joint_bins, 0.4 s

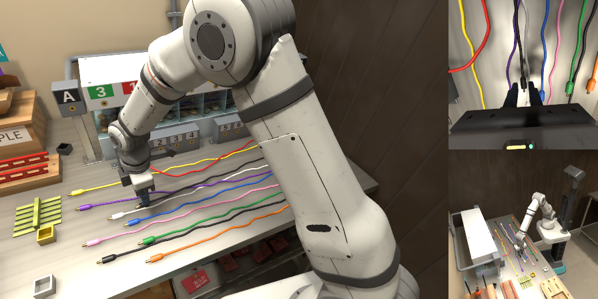R joints -37 35 107 0 38 -67, 476 311 42, 0 0 -100, -97 -23 0, 21. Torso joints 508. Base. Camera -1 259 615, 71 -25 -65, -28 -96 7

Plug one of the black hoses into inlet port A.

128 136 130 130 117 126 49 128 128 128 128
